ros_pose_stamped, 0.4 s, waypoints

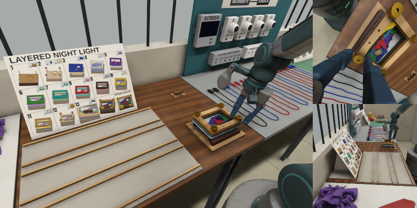R 375 -38 83, 11 8 -99, 79 60 14, 33. Base. Camera -65 399 503, 78 -21 -59, -22 -97 5
pose: {position: {x: 0.3752, y: -0.0384, z: 0.0827}, orientation: {x: 0.445, y: 0.893, z: 0.062, w: 0.030}}
gripper: {position: 0.0331}
base: {forward: 0.0000, left: 0.0000, turn_left: 0.000}

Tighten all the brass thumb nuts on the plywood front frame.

pose: {position: {x: 0.3635, y: -0.0330, z: 0.0827}, orientation: {x: -0.022, y: 0.997, z: 0.073, w: -0.004}}
base: {forward: -0.0010, left: -0.0005, turn_left: 0.000}
